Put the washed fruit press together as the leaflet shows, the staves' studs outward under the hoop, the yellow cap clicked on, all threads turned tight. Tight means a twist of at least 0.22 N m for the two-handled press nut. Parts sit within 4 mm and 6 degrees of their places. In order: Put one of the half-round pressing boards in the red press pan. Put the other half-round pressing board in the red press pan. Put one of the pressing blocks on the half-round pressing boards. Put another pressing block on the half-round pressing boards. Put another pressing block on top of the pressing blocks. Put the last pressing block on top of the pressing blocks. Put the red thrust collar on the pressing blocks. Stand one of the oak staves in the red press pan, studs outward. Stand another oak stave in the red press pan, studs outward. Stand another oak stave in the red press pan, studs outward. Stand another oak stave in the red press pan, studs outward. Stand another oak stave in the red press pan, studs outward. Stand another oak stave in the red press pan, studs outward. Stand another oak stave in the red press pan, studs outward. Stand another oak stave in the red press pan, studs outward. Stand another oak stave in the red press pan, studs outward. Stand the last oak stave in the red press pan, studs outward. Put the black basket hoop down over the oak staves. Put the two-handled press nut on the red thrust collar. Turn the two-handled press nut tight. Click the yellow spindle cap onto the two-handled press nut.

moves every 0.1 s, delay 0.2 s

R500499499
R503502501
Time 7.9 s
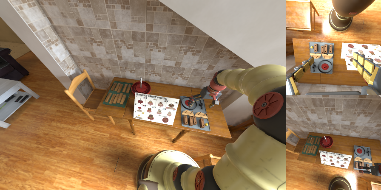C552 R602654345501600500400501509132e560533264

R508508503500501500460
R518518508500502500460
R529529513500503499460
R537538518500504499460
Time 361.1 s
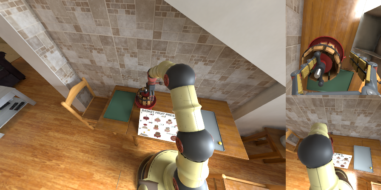C552 R518695402500600500507500400115e534563316

R497475507502507501460
R491475512503515502500
R483477519503523504500
R475481527501529505460
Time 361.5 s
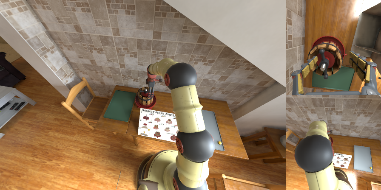C552 R516686406499600502498502400112e534561316

R469486533498531506460
R466493537497529506460
R466500536496525504460
R469509533496519501460
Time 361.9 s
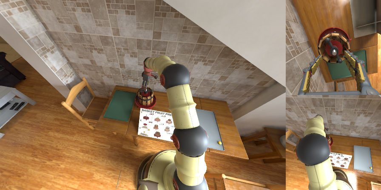C552 R504679419493600503456500410079e531565321

R472517530497514498460
R479522524499509496460
R486522518501505494465
R494514510501502495500
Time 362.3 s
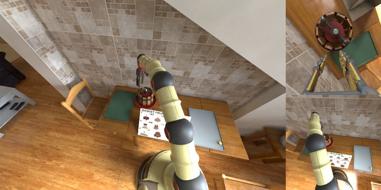C552 R491685433494600499433495426042e523584333

R498507503501501497500
R501501500
hold
hold
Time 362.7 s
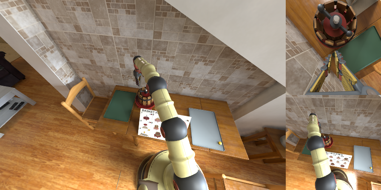C552 R488691437500600499430499428012e519597338

hold
hold
hold
R501498498
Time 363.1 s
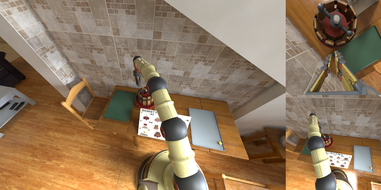C552 R488691437500600499430500428012e518597339

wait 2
R501503498
R501509498
R502517497
R502520498501500500500
R501517498
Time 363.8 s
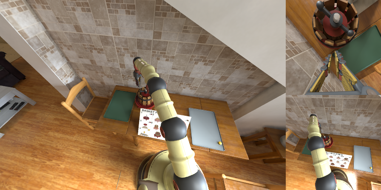C552 R488694437500600499430500428012e518599339

R501510498
R502504497
hold
R503498496
